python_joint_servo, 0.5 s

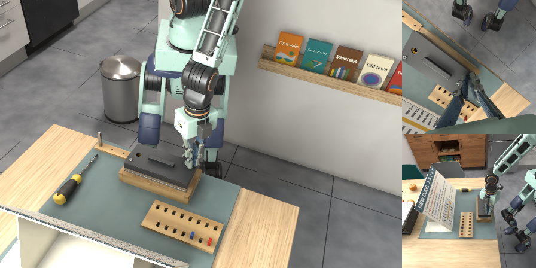R joints -33 37 -35 120 39 35 118, 445 30 102, 0 1 -100, -55 84 0, 7. Torso joints 361. Base. Camera 1155 -16 864, -73 6 -68, 0 100 9
arm.servo_j([-0.580, 0.650, -0.612, 2.090, 0.672, 0.603, 2.053])
arm.gripper.move(0.007)
torso.move(0.361)
base.move(0.000, 0.000, 0.000)

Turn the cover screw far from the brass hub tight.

arm.servo_j([-0.588, 0.648, -0.619, 2.087, 0.662, 0.609, 2.063])
arm.gripper.move(0.023)
